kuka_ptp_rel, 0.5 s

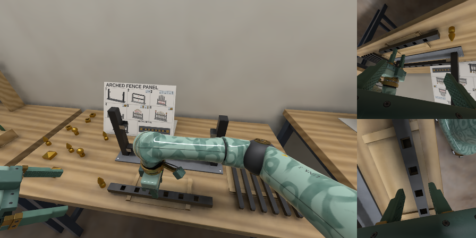R joints 78 14 -79 95 106 -119 50, 473 -14 78, 1 0 -100, -92 38 -1, 46. L joints 67 81 -58 129 119 -57 -12, 448 224 215, 29 -65 -70, 92 40 0, 110. Torso joints 232. Base. Head -14 36. Camera 198 -21 562, 79 -20 -58, -25 -97 0

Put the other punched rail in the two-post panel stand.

R: PTP_REL {A1 -1.90, A2 -0.18, A3 -0.09, A4 -1.12, A5 -2.76, A6 1.38, A7 -1.79}
